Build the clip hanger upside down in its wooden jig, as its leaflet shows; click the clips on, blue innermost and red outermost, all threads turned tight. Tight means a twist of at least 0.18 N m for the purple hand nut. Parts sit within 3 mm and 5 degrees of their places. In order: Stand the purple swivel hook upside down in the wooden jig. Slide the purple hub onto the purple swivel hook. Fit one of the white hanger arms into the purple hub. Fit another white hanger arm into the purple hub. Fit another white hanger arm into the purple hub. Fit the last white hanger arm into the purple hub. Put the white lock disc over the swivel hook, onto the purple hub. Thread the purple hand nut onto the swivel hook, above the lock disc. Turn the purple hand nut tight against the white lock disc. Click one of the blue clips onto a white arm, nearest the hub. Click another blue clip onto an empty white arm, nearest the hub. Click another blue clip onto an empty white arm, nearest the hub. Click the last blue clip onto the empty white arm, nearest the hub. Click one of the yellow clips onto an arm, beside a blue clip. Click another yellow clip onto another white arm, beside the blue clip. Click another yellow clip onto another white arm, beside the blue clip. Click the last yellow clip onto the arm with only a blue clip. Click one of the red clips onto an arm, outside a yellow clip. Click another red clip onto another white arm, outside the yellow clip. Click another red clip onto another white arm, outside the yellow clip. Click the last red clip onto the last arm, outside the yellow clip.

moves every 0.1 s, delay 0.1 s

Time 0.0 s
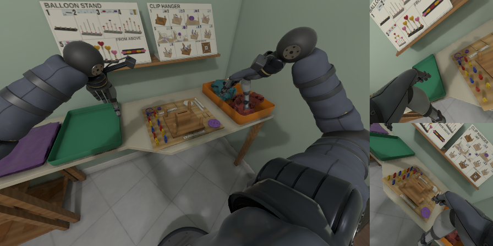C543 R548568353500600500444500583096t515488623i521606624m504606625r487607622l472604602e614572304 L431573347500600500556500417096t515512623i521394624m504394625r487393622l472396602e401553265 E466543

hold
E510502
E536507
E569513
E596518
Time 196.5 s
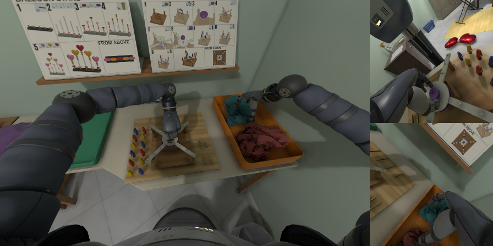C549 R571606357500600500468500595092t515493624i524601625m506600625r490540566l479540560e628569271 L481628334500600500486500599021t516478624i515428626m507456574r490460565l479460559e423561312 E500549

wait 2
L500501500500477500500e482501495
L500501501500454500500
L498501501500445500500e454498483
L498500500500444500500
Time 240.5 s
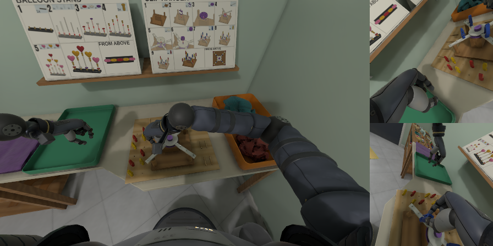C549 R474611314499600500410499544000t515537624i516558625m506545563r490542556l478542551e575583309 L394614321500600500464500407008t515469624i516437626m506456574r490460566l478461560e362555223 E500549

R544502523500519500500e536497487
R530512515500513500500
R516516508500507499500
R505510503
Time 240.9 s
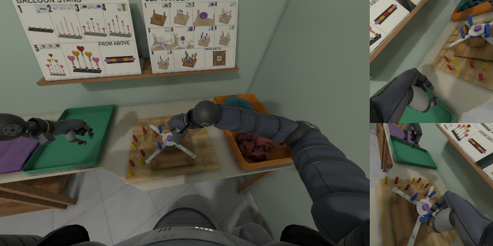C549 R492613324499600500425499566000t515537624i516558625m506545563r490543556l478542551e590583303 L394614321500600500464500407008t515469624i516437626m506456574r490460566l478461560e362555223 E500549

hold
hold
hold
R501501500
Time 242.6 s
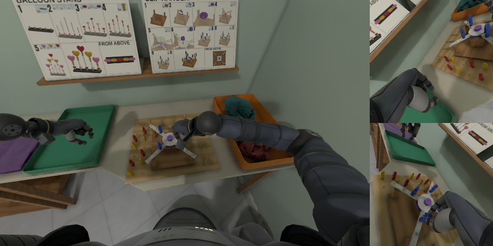C549 R494620324497600502427496568000t515537624i516558625m506545563r490543556l478542551e593587300 L394614321500600500464500407008t515469624i516437626m506456574r490460566l478461560e362555223 E500549

R501507500
R501509500500500500500
R501510500
R501510500
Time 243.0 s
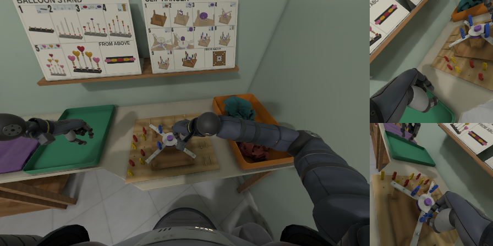C549 R494621325496600503427495568000t515537624i516558625m506545563r490543556l478542551e593588300 L394614321500600500464500407008t515469624i516437626m506456574r490460566l478461560e362555223 E500549

R501510500
R501509500
R501507500
R501504500
R501501500
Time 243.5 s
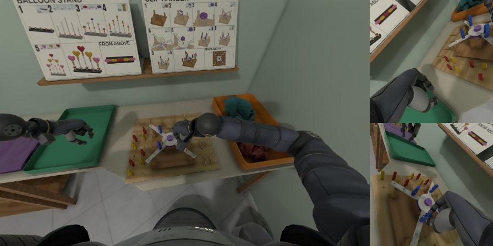C549 R494621325496600503427495568000t515537624i516558625m506545563r490543556l478542551e594588300 L394614321500600500464500407008t515469624i516437626m506456574r490460566l478461560e362555223 E500549

R501499500
R500499500
hold
hold
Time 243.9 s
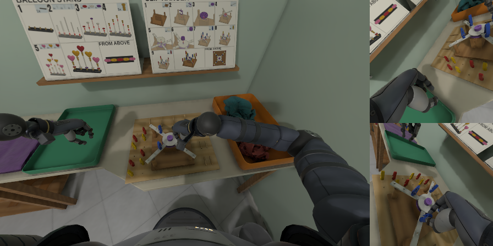C549 R494621324497600502427496568000t515537624i516558625m506545563r490543556l478542551e594588299 L394614321500600500464500407008t515469624i516437626m506456574r490460566l478461560e362555223 E500549

Rt501510497i502490497 L511505505500509500500
Rt500503499i500497499 L522511510500520500500
Rt500499500i500501500 L533516514500529500500
R501498500t500498500i500502500 L539519516500534500500
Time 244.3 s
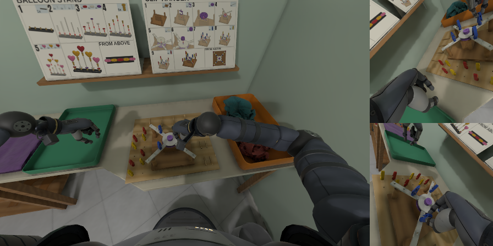C549 R494621324497600502427496568000t515536624i516558626m506545563r490543556l478542551e593588300 L401617324500600500446500416008t515469624i516437626m506456574r490460566l478461560e362556228 E500549

R501491500t500497500i500503500 L542520517500536500500
R501483501t500497500 L542520517500537500500
R506478503500501500500m500500502r500499502l500499501 L542520517500537500500
R514479505500503500500t500498500i499501500m500497504r500497503l501498505 L540520517500535500500
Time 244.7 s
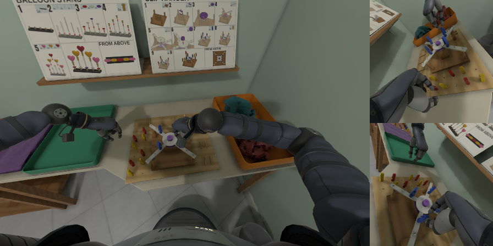C549 R495616324497600502427496568005t514533624i516561625m506545563r490543556l478542551e593586300 L419626331500600500410500456008t515469624i516437626m506456574r490460566l478461560e364558250 E500549

R530485512500506500500m500499507r500498506l500499504 L528524511501524500500e517510541
R545493518499508499500i500501500m500500504r500499504l501498504 L514527505501512499500
R551496520499509499500m500500503r500500503l500499504e537486478 L504517501
R551496520499509500500m500500502r500500502l501499504 L501506499500501500500
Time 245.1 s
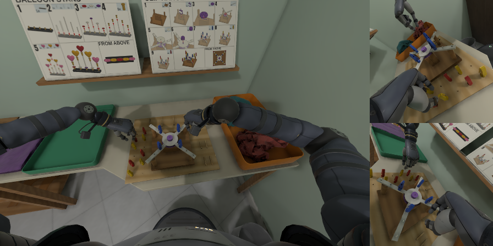C549 R509611330498600502434497575006t514532624i515563626m507543569r490540562l479539556e602581297 L429637335501600500401501485008t515469624i516437626m506456574r490460566l478461560e370562268 E500549

R551496521500509500500t501499501m500500502r500500502 L499500499
R551498522499509499500m500500502r500500502
R551497522499510499500m500500502r500500502l500500501
R551497521500510499500m500500502r500500502
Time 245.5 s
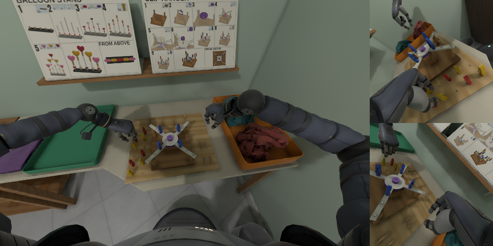C549 R532609340498600501445498583007t515531625i516563626m507543571r490540564l479539559e616576286 L429637335500600500401500486008t515469624i516437626m506456574r490460566l478461560e370563269 E500549

R551497521500509499500m500500502
R551497521499509499500m500500502
R551497521499509499500
R549497521500509499500m499501501
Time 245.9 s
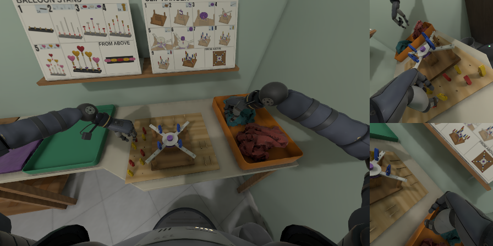C549 R551608348499600500456499590007t515531625i516563626m507543573r490540566l479539560e625572277 L429637335500600500401500486008t515469624i516437626m506456574r490460566l478461560e370563269 E500549

R542497518500508499500e508492489
R532498513500506500500e506492492
R517499507500504500500
hold
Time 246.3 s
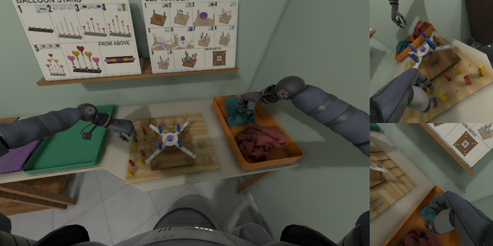C549 R571607357500600500467500594007t515531625i516563626m506544574r490540566l479539560e628569272 L429637335500600500401500486008t515469624i516437626m506456574r490460566l478461560e370563269 E500549

R500499500
hold
hold
hold
L500509500
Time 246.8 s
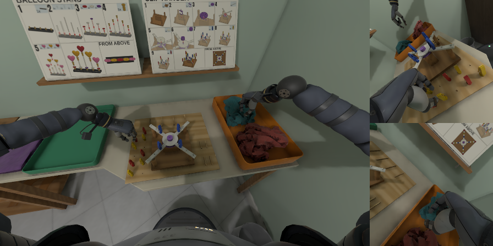C549 R571607357500600500468500595007t515531625i516563626m506544574r490540566l479539560e629569271 L429637335500600500401500486008t515469624i516437626m506456574r490460566l478461560e370563269 E500549

L500518500
L500521500500499500500
L500519500
L501511500
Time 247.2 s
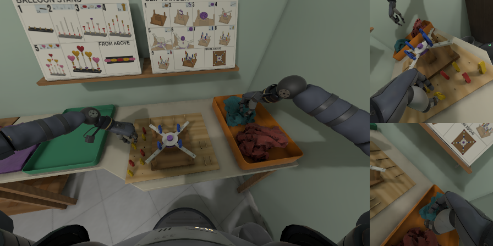C549 R571607357500600500468500595007t515531625i516563626m506544574r490540566l479539560e629569271 L429643335500600500401500485008t515469624i516437626m506456574r490460566l478461560e371566270 E500549

L501503500
hold
hold
Lt500495500i500505500
hold
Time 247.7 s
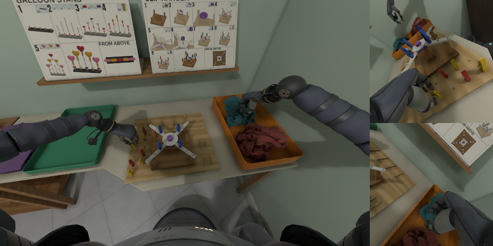C549 R571607357500600500468500595007t515531625i516563626m506544574r490540566l479539560e629569271 L429646335500600500401500485008t515469624i516437626m506456574r490460566l478461560e372567271 E500549

Li500506500
Lt500496500i501506500
Lt501497499i501504499
Lt501492497i501508496m500500498r500500498l501499498
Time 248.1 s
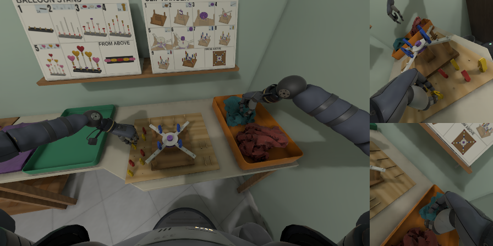C549 R571607357500600500468500595007t515531625i516563626m506544574r490540566l479539560e629569271 L429646335500600500401500485001t515466625i516442626m506456574r490460566l478461560e372567271 E500549

Lt502487495i502512494m500500497r500500497
Lt501486495i502512495m500500497l501499497
L500496499m500500497r500500497
L500487499m500500497r500500497l501500498
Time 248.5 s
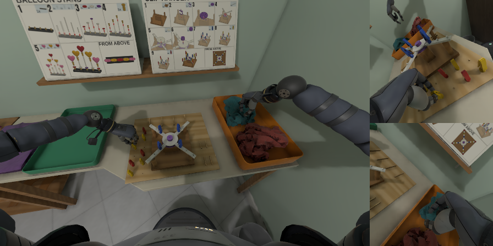C549 R571607357500600500468500595007t515531625i516563626m506544574r490540566l479539560e629569271 L429646335500600500401500485000t515464624i516444625m506456572r490460563l479460557e372567270 E500549

L503476502500502501500m500500497r500500497l500500498
L508467505500506501500t502488496m500500497r500500497l500500498
L519464509500513500500e509489518
L531466514500522500500m500500497r500499497l500499498e520490534
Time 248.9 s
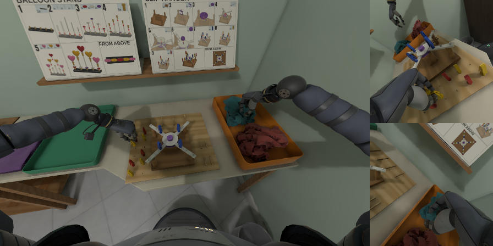C549 R571607357500600500468500595007t515531625i516563626m506544574r490540566l479539560e629569271 L430637336500600500401500489000t515464624i516443625m506456568r490460560l479460555e372564271 E500549

L538469519500527500500e529493543
L541470520500528500500m500500497l500499498e536494546
L541469520500528500500e542492546
L540468519500528500500m500499498r500499499l500499498
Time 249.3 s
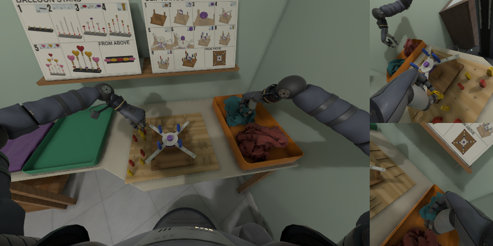C549 R571607357500600500468500595007t515531625i516563626m506544574r490540566l479539560e629569271 L445622343500600501403500526000t515464624i516443625m506456565r490459557l478459552e383560287 E500549

L533479515500524501500
L521498510500515501500
L510508505500507500500r500499499
hold
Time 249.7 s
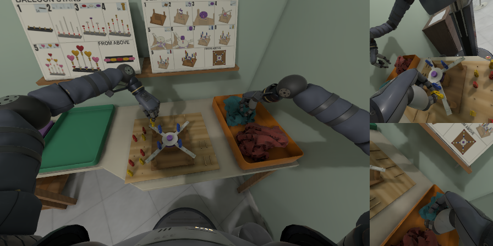C549 R571606357500600500468500595007t515531625i516563626m506544574r490540566l479539560e628569271 L459614350499600500418499557000t515464624i516443625m506455563r490458556l478458551e399558302 E500549

L499501500
hold
hold
L501502500
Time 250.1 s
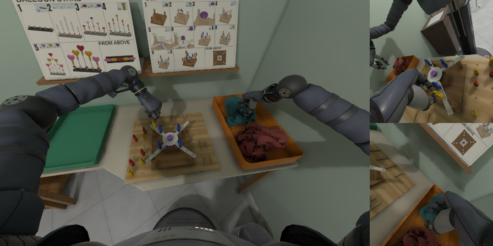C549 R571606357500600500468500595007t515531625i516563626m506544574r490540566l479539560e629569271 L460615351500600501419500558000t515464624i516443625m506455563r490458556l478458551e401559303 E500549

L500504500
L500505501499501499500
L500506501
L501506500
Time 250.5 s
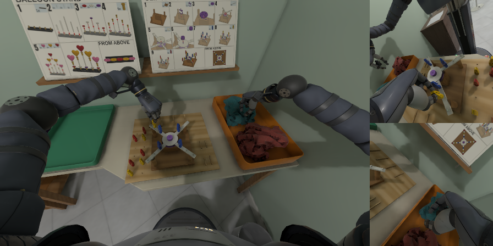C549 R571606357500600500468500595007t515531625i516563626m506544574r490540566l479539560e629569271 L460617351500600500419500558000t515464624i516443625m506455563r490458556l478458551e402560303 E500549

L500505500
L500505500
L500505500
L500503500
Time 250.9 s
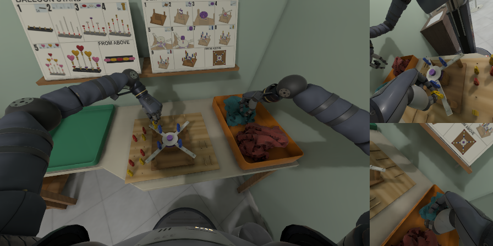C549 R571606357500600500468500595007t515531625i516563626m506544574r490540566l479539560e629569271 L460619351501600500419501559000t515464624i516443625m506455563r490458556l478458551e402561303 E500549

hold
hold
L500503500
L500506500
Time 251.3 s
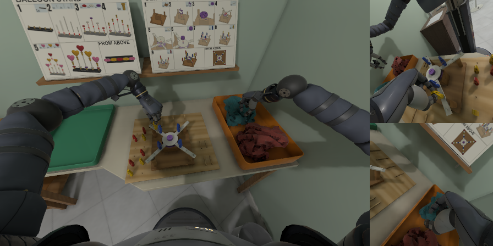C549 R571606357500600500468500595007t515531625i516563626m506544574r490540566l479539560e629569271 L460620351501600500419501559000t515464624i516443625m506455563r490458556l478458551e402561303 E500549

L500507500
L499509500
L499510500
L499511500
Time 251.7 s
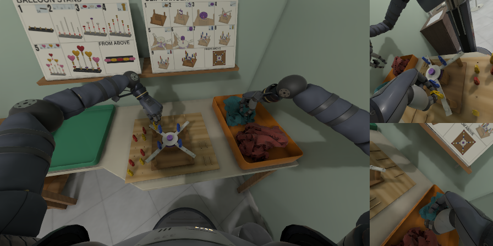C549 R571606357500600500468500595007t515531625i516563626m506544574r490540566l479539560e628569272 L460621352501600500419501559000t515464624i516443625m506455563r490458556l478458551e402562304 E500549

hold
L499509500
L499507500
L499504500e500498500
L499501500e499496499
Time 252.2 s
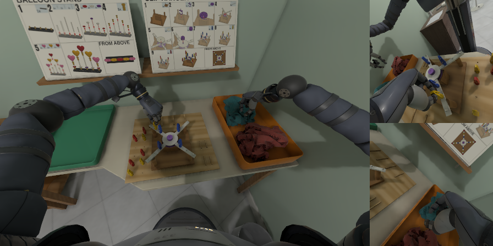C549 R571606357500600500468500595007t515531625i516563626m506544574r490540566l479539560e628569272 L460621351501600500419501559000t515464624i516443625m506455563r490458556l478458551e402563304 E500549

L499499500
hold
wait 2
Lt501494498i501506498
Lt500499500i500500501
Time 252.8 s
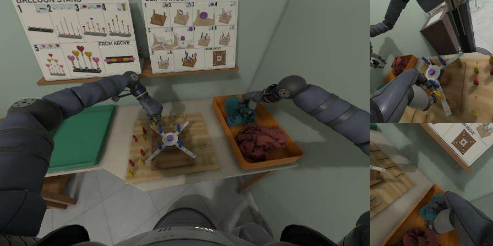C549 R571607357500600500468500595007t515531625i516563626m506544574r490540566l479539560e629569271 L460621351501600500419501559002t515465624i516442626m506455563r490458556l478458551e402562303 E500549

Lt500502500i500498500
L500500500t500503500i500498500
Li499497499
Lt500502500
Lt500501500m500500501r500500501l500500501
Li500498500m500502504r500500503l500502504
Lt500501500m500503505r500501503l500501503
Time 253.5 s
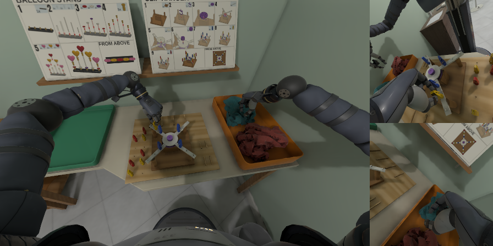C549 R571607357500600500468500595007t515531625i516563626m506544574r490540566l479539560e629569271 L460621351501600500419501559006t515468624i516440625m506455563r490458556l478458551e402562303 E500549

Li500498501m500500505r500502506l501501504
L500495500m500500504r500501504
L500486500r500500504l501502504
L500477500t500501501m500500502r500500503
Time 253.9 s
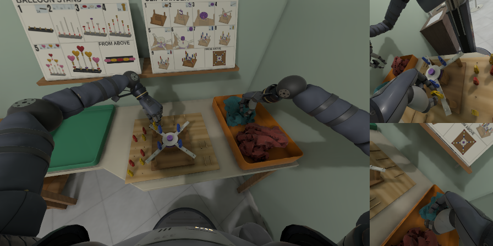C549 R571607357500600500468500595007t515531625i516563626m506544574r490540566l479539560e629569271 L460621351501600500419501559007t515469624i516437626m506456569r490459562l478460555e402561303 E500549

L500470500m500500502l500501503
L494476499500493500500m500500502r500500502
L482492498500481500500m500500502e474493484
L472513498500472500500m500500502r500500501e465501475
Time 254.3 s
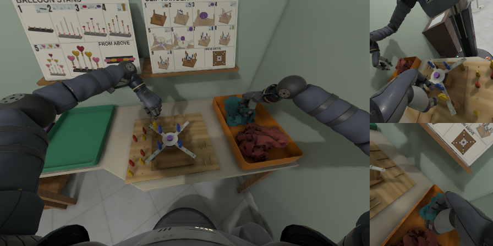C549 R571607357500600500468500595007t515531625i516563626m506544574r490540566l479539560e628569271 L459610351501600500417501555008t515470625i516437626m506457572r490459565l478461559e400557302 E500549

L467531497500467499500m500500502e462511469
L466542497500465499500e464514466
L466545497500464500500e469513467
L474541498500472500500e479511475
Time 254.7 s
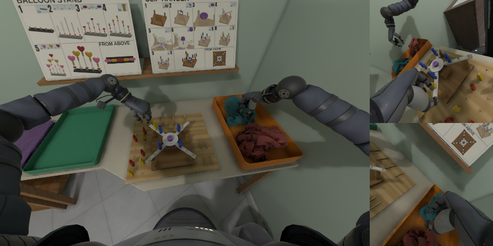C549 R571607357500600500468500595007t515531625i516563626m506544574r490540566l479539560e629569271 L447621350501600500401501511008t515470625i516437626m506457574r490459566l478461559e385560289 E500549

L486536498501485500500
L495526500501495500500
L499512500
hold
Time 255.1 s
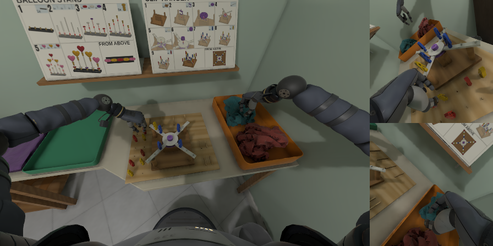C549 R571607357500600500468500595007t515531625i516563626m506544574r490540566l479539560e629569271 L439637349501600500401501484008t515470625i516437626m506457574r490459566l478461559e379565282 E500549

hold
L500499500
hold
hold
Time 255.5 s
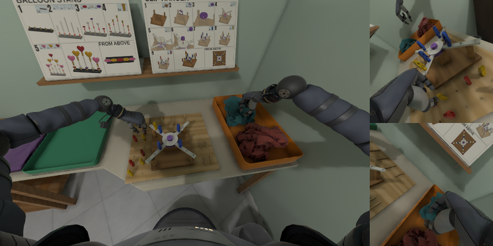C549 R571607357500600500468500595007t515531625i516563626m506544574r490540566l479539560e629569271 L439637349501600501401501484008t515470625i516437626m506457574r490459566l478461559e379565282 E500549

L500499501
hold
hold
hold
L501510499499499501500
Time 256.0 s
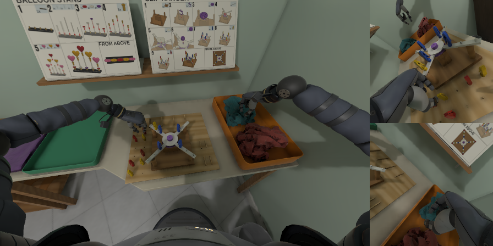C549 R571607357500600500468500595007t515531625i516563626m506544574r490540566l479539560e629569271 L439637350501600501401501484008t515470625i516437626m506457574r490459566l478461559e379565282 E500549

L501519499
L501521500
L500518500
L500511500
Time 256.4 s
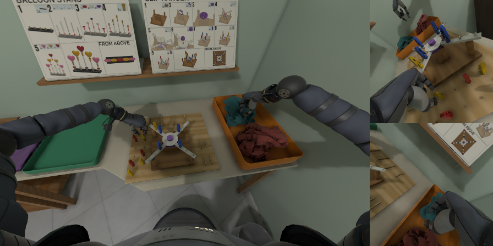C549 R571607357500600500468500595007t515531625i516563626m506544574r490540566l479539560e629569271 L439643349500600500401500483008t515470625i516437626m506457574r490459566l478461559e380568283 E500549

L500504499
hold
hold
L500500500t500494500i500505500
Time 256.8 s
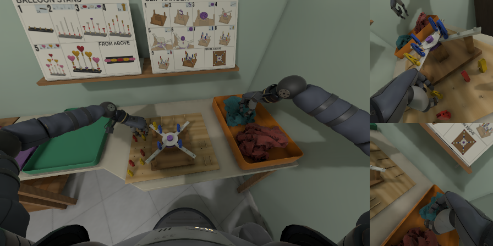C549 R571607357500600500468500595007t515531625i516563626m506544574r490540566l479539560e629569271 L439646349500600500401500483008t515470625i516437626m506457574r490459566l478461559e381570284 E500549

Li500506500
Lt500494500i500507500
Lt500494500i501507500
Lt501494498i501506498
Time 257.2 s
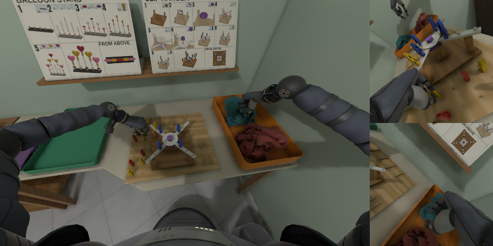C549 R571607357500600500468500595007t515531625i516563626m506544574r490540566l479539560e629569271 L439646349500600500401500483001t515465625i516441627m506457574r490459566l478461559e381570284 E500549

Lt501489496i502511495m500500497r500500497l501499498
L500499500t502485494i503514493
L500491500m500500497r500500497l501500497
L500481500i502513495m500500497r500500497l500500498e497490499
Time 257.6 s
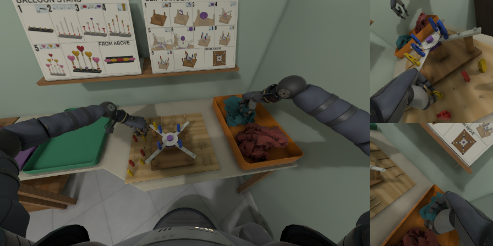C549 R571607357500600500468500595007t515531625i516563626m506544574r490540566l479539560e629569271 L439646349500600500401500483000t515464624i517443625m506457572r490459563l479460557e381570283 E500549

L500468500m500500497l500500498e495483498
L500457500m500500497r499500497l500500498e493479495
L500449500e493480494
L500446500m500500497r500499497l500499498e495478496
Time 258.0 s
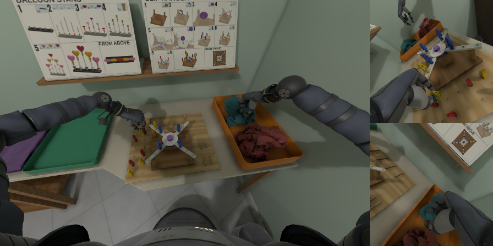C549 R571607357500600500468500595007t515531625i516563626m506544574r490540566l479539560e629569271 L439633349500600500401500483000t515464624i516443625m507456569r490459561l479460555e379563282 E500549

L504446500500499500500
L510447501500496500500m500500497r500499498l500499498
L523455502499491500500
L537465503499486500500m500499498r500499498l500499498
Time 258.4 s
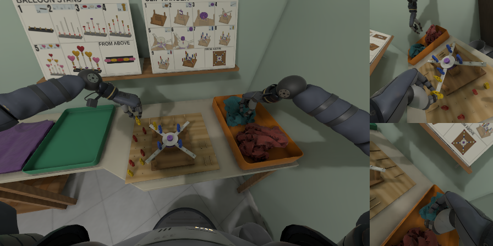C549 R571607357500600500468500595007t515531625i516563626m506544574r490540566l479539560e629569271 L442607350500600500402500479000t515464624i516443625m507456565r490459558l478459552e377554281 E500549

L547481504500482500500e513480514
L553495505500479500500e518482519
L554504505500478500500e523486523
L554509505500478500500e529485526
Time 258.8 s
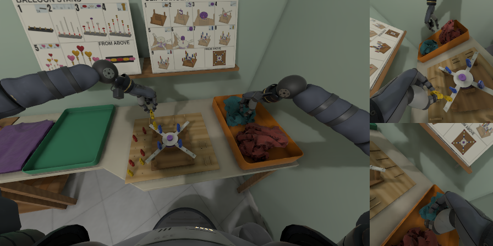C549 R571606357500600500468500595007t515531625i516563626m506544574r490540566l479539560e629569271 L463600352499600499412499453000t515464624i516443625m507455564r490458556l478458551e382546287 E500549

L554511505501478500500e535485528
L555512505501478500500e541487529
L553514505501479499500e546493529
L548518505501481499500e546500526
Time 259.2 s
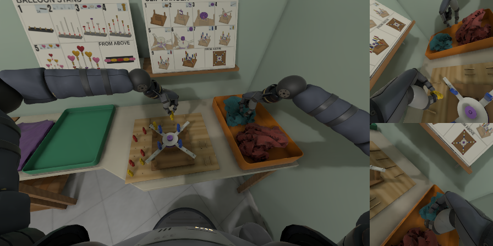C549 R571607357500600500468500595007t515531625i516563626m506544574r490540566l479539560e629569271 L487605354499600500432499427000t515464624i516443625m507455564r490458556l478458551e398540299 E500549

L529524503500488500500
L510528501500495500500
L500520501
hold
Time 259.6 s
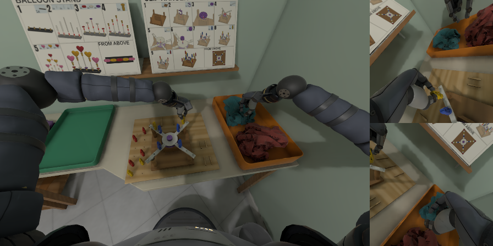C549 R571607357500600500468500595007t515531625i516563626m506544574r490540566l479539560e628569271 L497615355499600499443499418000t515464624i516443625m507455564r490458556l478458551e410543307 E500549

hold
hold
hold
hold
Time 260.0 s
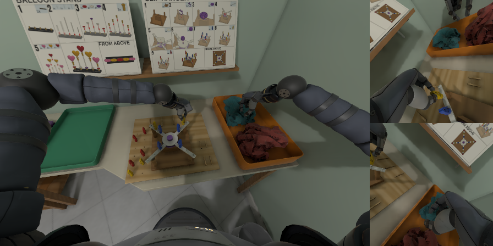C549 R571607357500600500468500595007t515531625i516563626m506544574r490540566l479539560e628569271 L497616356500600500443500418000t515464624i516443625m507455564r490458556l478458551e411544307 E500549

R499500500
L499500499
hold
hold
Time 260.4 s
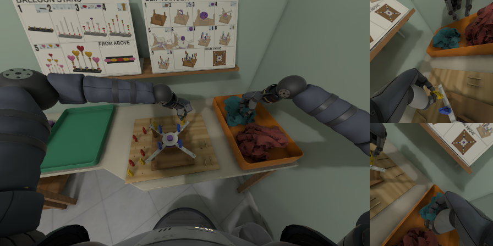C549 R571607357500600500468500595007t515531625i516563626m506544574r490540566l479539560e629569271 L497616355500600500443500418000t515464624i516443625m507455564r490458556l478458551e411544307 E500549

hold
L499502500
L499504500501500500500
L500505499
L500505499
